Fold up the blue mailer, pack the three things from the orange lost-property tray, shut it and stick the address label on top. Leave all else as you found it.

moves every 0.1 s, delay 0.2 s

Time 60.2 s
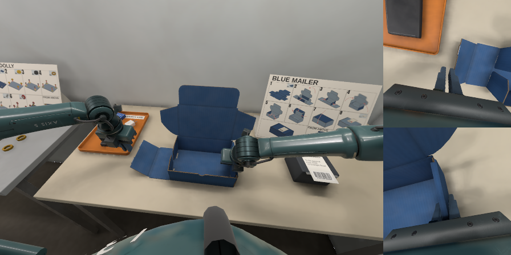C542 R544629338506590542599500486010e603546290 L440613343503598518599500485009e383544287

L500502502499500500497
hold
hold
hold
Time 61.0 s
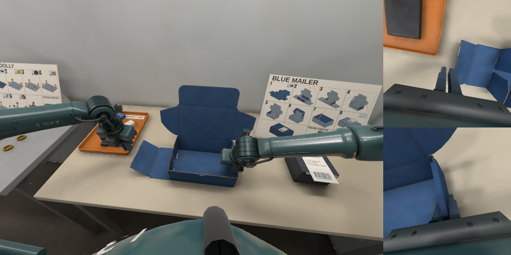C542 R544629338506590542599500486010e603547290 L440614343503598518599500485007e383544288

R504521502
R504522501
hold
R504523501504500500508 L501501502
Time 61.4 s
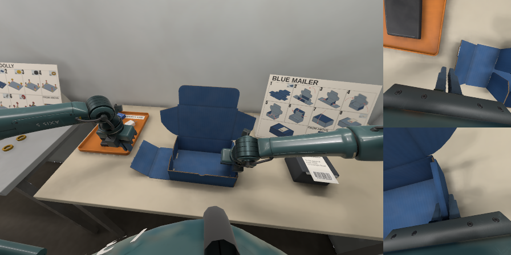C542 R544629338506591542599500486010e604547290 L440614343503598518599500485007e383544288

hold
R504522501
hold
hold
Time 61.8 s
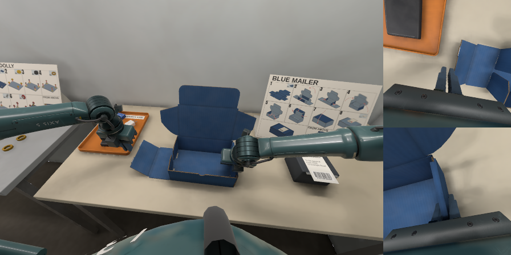C542 R544630338506591541599500486010e604547290 L440614343503598517599500485007e383544288

hold
hold
R504518501505500499506 L500514500500499501500
R504515501 L500528499500498501500
R504512501 L499535497499498500500
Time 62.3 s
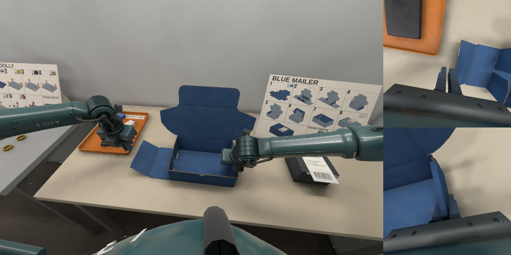C542 R544630338506591541599500486010e604547290 L440614343503598518599500485007e383545288

R504509501 L501529497499498500513
R504508501 L510507497500499498500
L522485497500500496536
L534480497499501493500
